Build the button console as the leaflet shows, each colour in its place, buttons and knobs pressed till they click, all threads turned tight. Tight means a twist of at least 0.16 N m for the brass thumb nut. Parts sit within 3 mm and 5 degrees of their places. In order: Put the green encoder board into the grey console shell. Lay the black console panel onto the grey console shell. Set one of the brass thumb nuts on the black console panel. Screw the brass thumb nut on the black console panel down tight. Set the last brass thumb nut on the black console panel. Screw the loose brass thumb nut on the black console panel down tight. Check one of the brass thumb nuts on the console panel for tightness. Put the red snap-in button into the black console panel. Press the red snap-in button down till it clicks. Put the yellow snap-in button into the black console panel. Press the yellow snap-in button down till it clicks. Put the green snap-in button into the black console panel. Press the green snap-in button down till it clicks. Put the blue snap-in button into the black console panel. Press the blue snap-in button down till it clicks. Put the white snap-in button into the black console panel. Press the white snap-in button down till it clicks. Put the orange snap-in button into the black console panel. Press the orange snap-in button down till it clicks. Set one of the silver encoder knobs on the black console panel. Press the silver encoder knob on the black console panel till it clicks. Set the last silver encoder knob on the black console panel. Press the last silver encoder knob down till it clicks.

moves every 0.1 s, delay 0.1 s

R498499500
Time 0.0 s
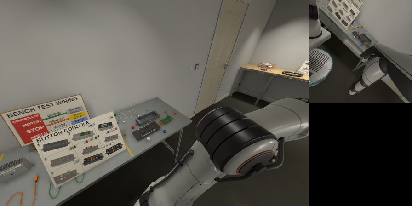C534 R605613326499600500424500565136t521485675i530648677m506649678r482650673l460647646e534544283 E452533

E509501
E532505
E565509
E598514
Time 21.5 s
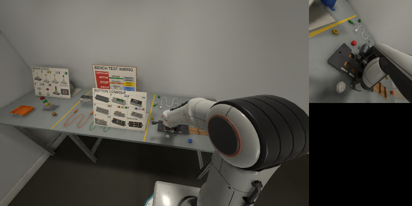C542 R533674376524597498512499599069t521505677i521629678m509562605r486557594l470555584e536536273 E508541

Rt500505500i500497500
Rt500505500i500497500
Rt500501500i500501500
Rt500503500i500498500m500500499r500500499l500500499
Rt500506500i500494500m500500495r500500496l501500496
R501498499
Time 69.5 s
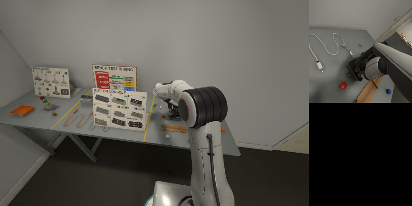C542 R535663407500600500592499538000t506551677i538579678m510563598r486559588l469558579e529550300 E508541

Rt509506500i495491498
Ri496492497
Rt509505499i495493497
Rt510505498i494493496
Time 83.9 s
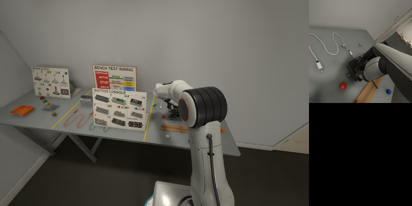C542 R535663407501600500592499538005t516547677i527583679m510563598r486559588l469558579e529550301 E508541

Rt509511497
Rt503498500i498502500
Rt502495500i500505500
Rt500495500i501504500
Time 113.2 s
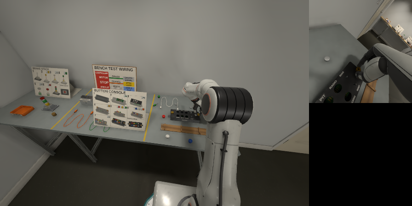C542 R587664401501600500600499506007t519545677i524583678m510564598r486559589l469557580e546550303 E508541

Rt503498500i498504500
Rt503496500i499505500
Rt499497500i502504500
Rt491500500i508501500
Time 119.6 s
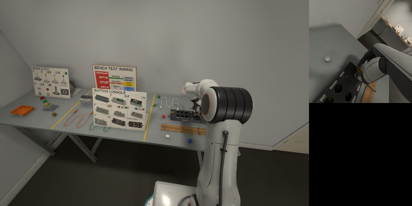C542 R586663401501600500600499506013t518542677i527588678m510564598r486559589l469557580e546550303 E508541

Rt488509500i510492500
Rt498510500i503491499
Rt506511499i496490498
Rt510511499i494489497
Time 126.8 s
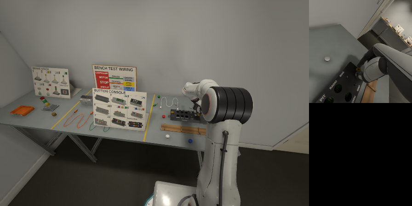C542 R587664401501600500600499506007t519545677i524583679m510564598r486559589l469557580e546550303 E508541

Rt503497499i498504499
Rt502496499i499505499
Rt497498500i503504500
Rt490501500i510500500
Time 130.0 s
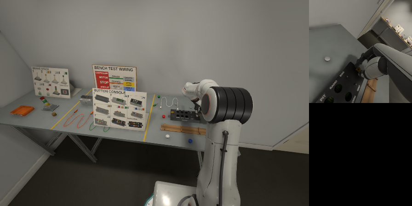C542 R587664401501600500600499506000t507552677i536577678m510564598r486559589l469557580e546550303 E508541

Rt512506498i494494497
Rt512507498i493494497
Rt513508497i494493496
Rt512510497i494492497
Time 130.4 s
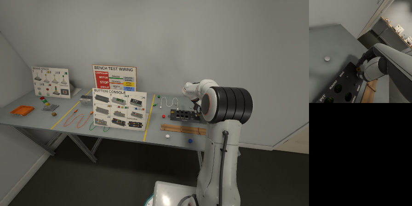C542 R587664401501600500600499506004t513547677i530581678m510564598r486559589l469557580e546550303 E508541

Rt511511497i495491497
Rt510512497
Rt505500500i498502500
Rt503497499i499505500
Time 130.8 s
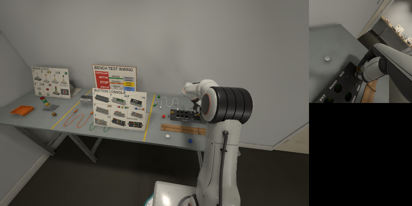C542 R587664401501600500600499506007t521545677i522584678m510564598r486559589l469557580e546550303 E508541

Rt502496499
Rt496498499i504503499
Rt488501500i511499500
Rt483506500i516495500
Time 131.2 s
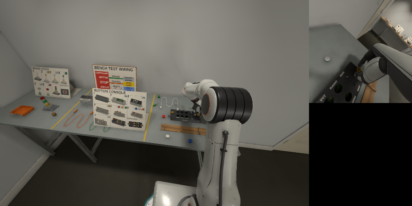C542 R587664401501600500600499506013t520542676i525588678m510564598r486559589l469557580e546550303 E508541

Rt485509500i514492500
Rt494509500i506492499
Rt503510499i498490498
Rt509511499i494489498
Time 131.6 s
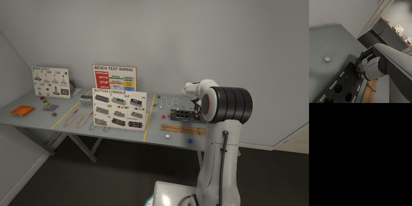C542 R587664401501600500600499506000t504551677i540579678m510564598r486559589l469557580e546550303 E508541

Rt510507499i494492498
Rt510506500
Rt511506499i496495497
Rt511507498i495495497
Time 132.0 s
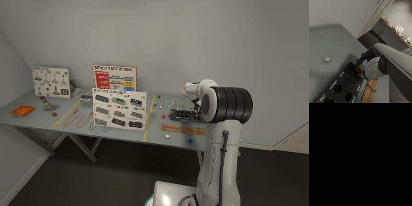C542 R587664401501600500600499506000t508551677i535577678m510564598r486559589l469557580e546550303 E508541

Rt512507498i494495497
Rt513508497i493494497
Rt513509497i494493497
Rt512510497i494491497
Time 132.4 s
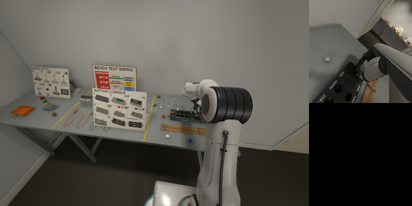C542 R587664401501600500600499506005t514547677i528582678m510564598r486559589l469557580e546550303 E508541

Rt511512497
Rt506501500i497501500
Rt504498500i499503500
Rt502496499i500505500
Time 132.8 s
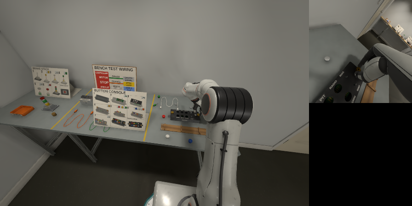C542 R587664401501600500600499506009t522544677i522585679m510564598r486559589l469557580e546550303 E508541

Rt499497499i502504499
Rt491500500i508501500
Rt484505500i514496500
Rt483509500i515492500
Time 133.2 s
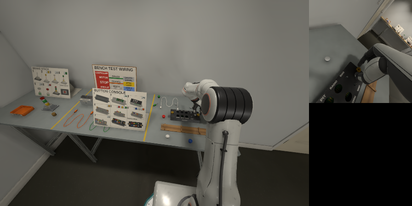C542 R587664401501600500600499506013t517542677i528588678m510564598r486559589l469557580e546550303 E508541

Rt490509500i509492500
Rt500509500i501491499
Rt507511499i495490498
Rt510511498i494489497
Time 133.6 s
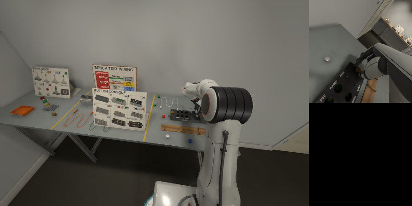C542 R587664401501600500600499506000t505552677i539577678m510564598r486559589l469557580e546550303 E508541

Rt510507499i495494498
Rt510506499
Rt511506499i495494497
Rt512507498i494494497
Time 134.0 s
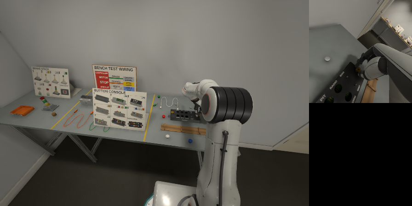C542 R587664401501600500600499506000t507551677i535578678m510564598r486559589l469557580e546550303 E508541

Rt513507497i493494496
Rt513509497i493493496
Rt512510497i494492497
Rt511511497i496491497
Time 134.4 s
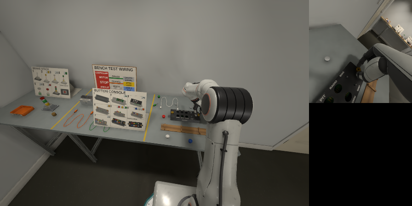C542 R587664401501600500600499506006t516546677i526583678m510564598r486559589l469557580e546550303 E508541

hold
Rt504499499i499502500
Rt502496499i499505500
Ri500505500
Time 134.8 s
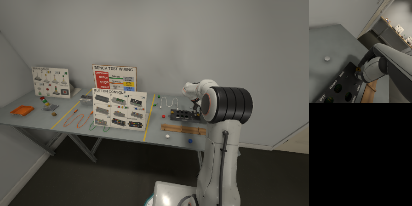C542 R587664401501600500600499506009t522544677i522585678m510564598r486559589l469557580e546550303 E508541

Rt494498500i505503500
Rt487502500i512499500
Rt483507500i516494500
Rt487510500i512491500
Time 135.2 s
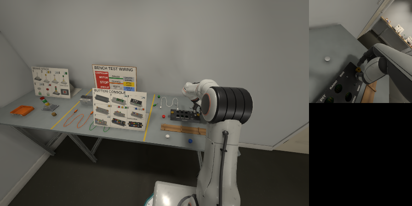C542 R587664401501600500600499506012t513543677i531587678m510564598r486559589l469557580e546550303 E508541

Rt496510500i504491499
Rt505510500i497490498
Rt509511499i494489497
Rt510507499i495493498
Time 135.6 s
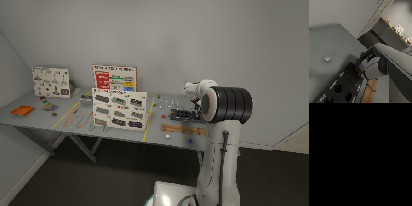C542 R587664401501600500600499506000t506552677i538576678m510564598r486559589l469557580e546550303 E508541

Rt510506499
Rt511506499i496494498
Rt511507498i494495497
Rt512507498i493495497
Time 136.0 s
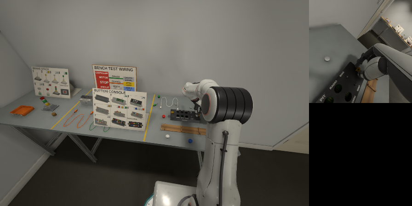C542 R587664401501600500600499506000t509550677i535578678m510564598r486559589l469557580e546550303 E508541

Rt513508497i493494496
Rt513509497i494492497
Rt512511497i495491497
Rt510512497
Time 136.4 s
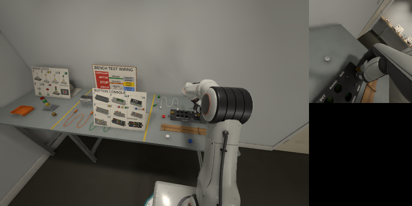C542 R587664401501600500600499506007t517545677i525583678m510564598r486559589l469557580e546550303 E508541

Rt505500500i498501500
Rt503497500i499504500
Rt502496499i499505499
Rt498498499i503504499
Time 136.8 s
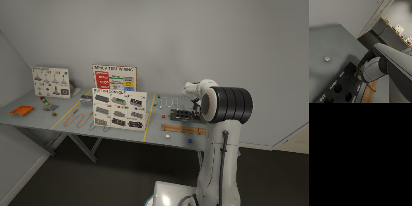C542 R587664401501600500600499506011t522543677i522586678m510564598r486559589l469557580e546550303 E508541

Rt490501499i510500500
Rt484506500i515495500
Rt484509500i514492500
Rt492509500i507492500
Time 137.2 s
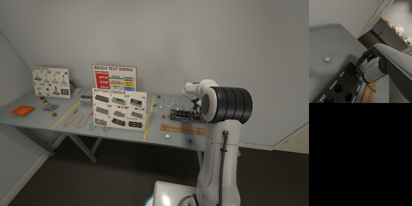C542 R587664401501600500600499506009t509545677i535585678m510564598r486559589l469557580e546550303 E508541

Rt501510500i499491499
Rt508511499i494489497
Rt509510499i494489497
Rt510506499i496494498
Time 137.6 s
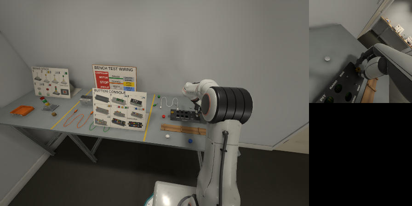C542 R587664401501600500600499506000t506553677i537577678m510564598r486559589l469557580e546550303 E508541

Rt510506499i496494498
Rt511506498i495495497
Rt512506498i494494497
Rt514507498i494494497
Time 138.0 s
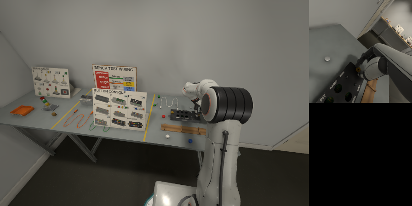C542 R587664401501600500600499506000t509550677i533579678m510564598r486559589l469557580e546550303 E508541

Rt514509497i494493496
Rt513510497i494492497
Rt512512497
R500499500
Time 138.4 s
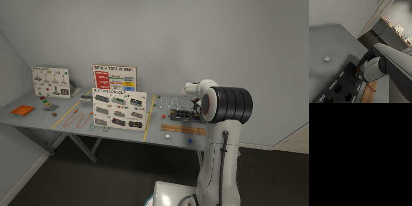C542 R587664401501600500600499506007t519545677i524583678m510564598r486559589l469557580e546550303 E508541

Rt503498500i498503500
Rt502496500i499505500
Rt500496500i500505500
Rt493499499i507502500
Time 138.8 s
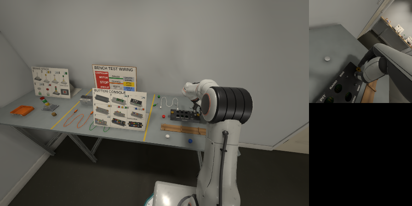C542 R587664401501600500600499506012t523542677i522587678m510564598r486559589l469557580e546550303 E508541

Rt485503499i513497500
Rt483508500i515493500
Rt489509500i511492500
Rt498510500i503492499
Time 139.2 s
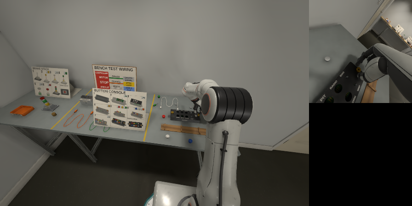C542 R587664401501600500600499506006t506546677i537583679m510564598r486559589l469557580e546550303 E508541

Rt506511499i496490498
Rt509511499i493489497
Rt510507499i495493498
Rt510506499i496494497
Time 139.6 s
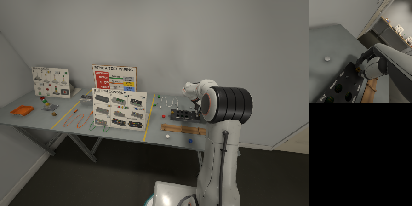C542 R586664401501600500600499506000t506552677i536577678m510564598r486559589l469557580e546550303 E508541

Rt511506499i496494497
Rt512507498i495494497
Rt513507498i494494497
Rt513508497i493493497
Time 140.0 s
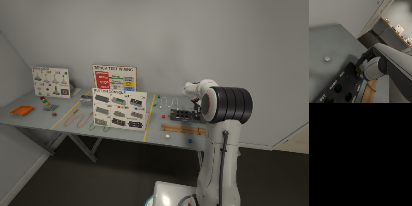C542 R587664401501600500600499506002t511549677i533580678m510564598r486559589l469557580e546550303 E508541

Rt512510496i493492496
Rt511511496i495491496
Rt510512497i498490497
Rt504500500i498502500
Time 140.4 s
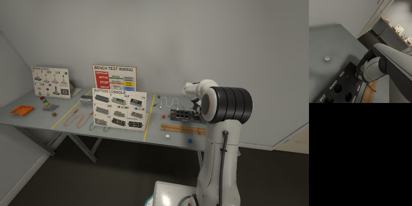C542 R587664401501600500600499506007t520545677i523583678m510564598r486559589l469557580e546550303 E508541

Rt503497500i499505500
Rt501496500i499505500
Rt496498500i504503500
Rt488501500i511499500
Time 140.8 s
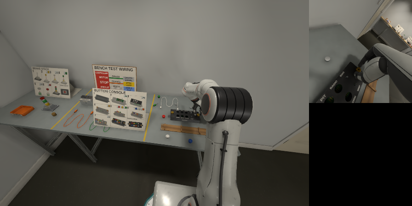C542 R587664401501600500600499506013t523542677i522588678m510564598r486559589l469557580e546550303 E508541

Rt483506500i515494500
Rt485509500i513492500
Rt494509499i506492499
Rt503510499i498491498
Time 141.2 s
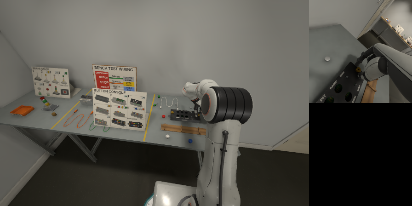C542 R587664401501600500600499506004t504548677i539582678m510564598r486559589l469557580e546550303 E508541

Rt509511498i494489497
Rt510507499i495492498
Rt510506499i496494498
Rt511506500i496494498
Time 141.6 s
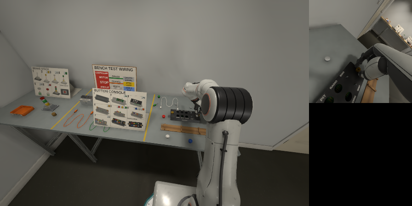C542 R587664401501600500600499506000t507552677i536577678m510564598r486559589l469557580e546550303 E508541

Rt511507499i495494497
Rt512507498i494494497
Rt513508497i493494496
Rt513509497i493493497
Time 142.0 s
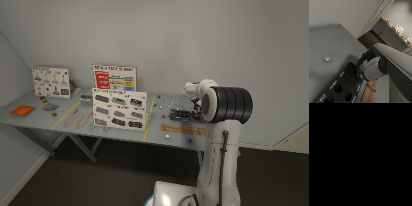C542 R587664401501600500600499506003t511548677i531581678m510564598r486559589l469557580e546550303 E508541

Rt512510497i494491497
Rt511512497
Rt506500499i498501500
Rt504498499i500503500
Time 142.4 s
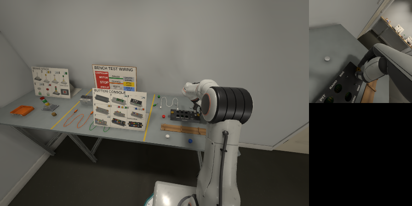C542 R587664401501600500600499506008t520545677i522584679m510564598r486559589l469557580e546550303 E508541

Rt502496499i499505499
Rt499498500i502504500
Rt491500500i508501500
Rt484505500i514496500
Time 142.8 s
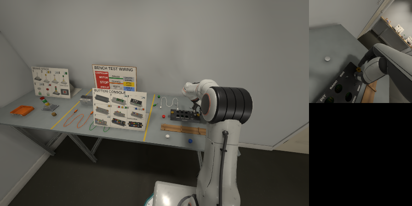C542 R587664401501600500600499506014t522541677i523589678m510564598r486559589l469557580e546550303 E508541

Rt483509500i515492500
Rt490509500i509492500
Rt500509500i501491499
Rt507510499i495489497
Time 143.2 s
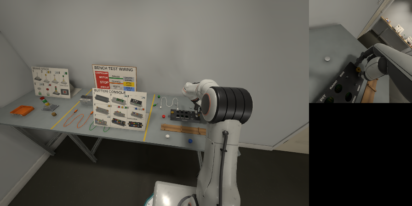C542 R587664401501600500600499506001t504550677i540580678m510564598r486559589l469557580e546550303 E508541

Rt510511499i494489497
Rt510507499i496494498
Rt510506499i495494498
Rt511506498i495495497
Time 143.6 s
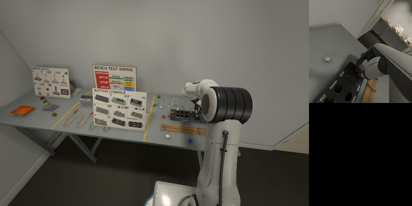C542 R587664401501600500600499506000t507552677i536577678m510564598r486559589l469557580e546550303 E508541

Rt512506498i494494497
Rt513507498i494494497
Rt514508497i494493496
Rt514510497i494492496
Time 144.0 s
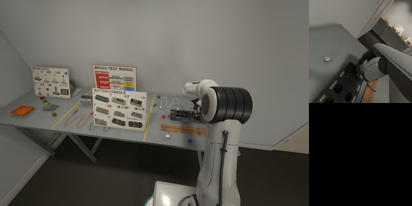C542 R587664401501600500600499506005t513547677i530582679m510564598r486559589l469557580e546550303 E508541

Rt511512497i495491497
Rt509512497
Rt503499499i498502500
Rt502496500i499505500
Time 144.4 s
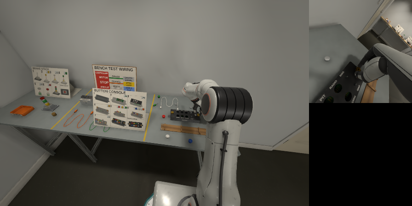C542 R587664401501600500600499506007t522545677i522584678m510564598r486559589l469557580e546550303 E508541

Rt500496500i500505500
Rt494498500i505503500
Rt486502500i512498500
Rt483507500i516494500
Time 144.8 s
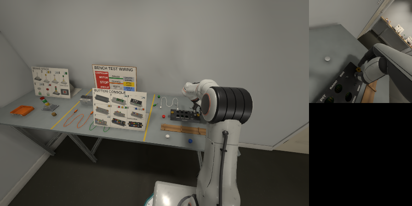C542 R587664401501600500600499506013t519541677i525588678m510564598r486559589l469557580e546550303 E508541

Rt487510500i512492500
Rt496510499i504491499
Rt505510499i497490498
Rt509511499i494489497
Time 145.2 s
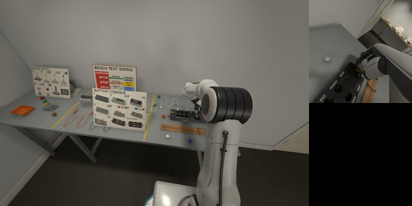C542 R587664401501600500600499506000t504552677i539578678m510564598r486559589l469557580e546550303 E508541

Rt510507500i495493498
Rt510506499i496494498
Rt511506499i496494498
Rt512506498i495494497
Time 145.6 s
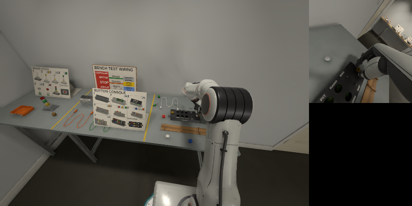C542 R587664401501600500600499506000t507551677i535578678m510564598r486559589l469557580e546550303 E508541

Rt513507498i494494497
Rt513508497i493494496
Rt513509497i493493496
Rt512511497i494491497
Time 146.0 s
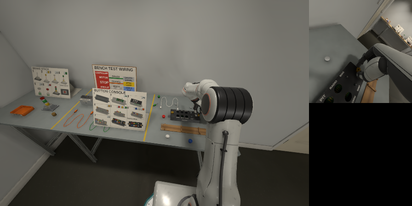C542 R587664401501600500600499506005t514547677i528582678m510564598r486559589l469557580e546550303 E508541

Rt510512497
Rt505500499i498501500
Rt504497499i500504499
Rt503496499i500505499
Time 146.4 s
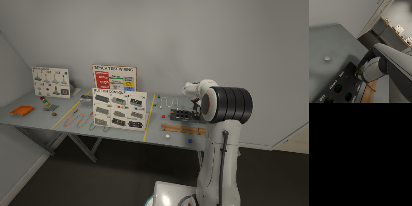C542 R587664401501600500600499506009t521544677i522585679m510564598r486559589l469557580e546550303 E508541

Rt498498500i503504500
Rt489501500i509500500
Rt483506500i514495500
Rt484509500i514492500
